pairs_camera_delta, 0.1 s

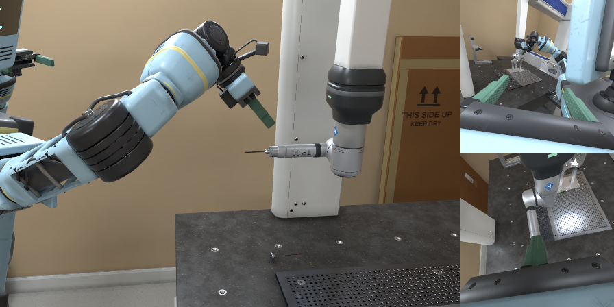R 81 -70 884, 63 70 33, 13 33 -94, 0. L -544 -239 1116, 81 27 -52, -59 30 -75, 110. Camera 1557, 2 -94 -34

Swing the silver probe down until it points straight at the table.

R: position x=+12 y=+4 z=+7 | L: position x=+0 y=+0 z=+0
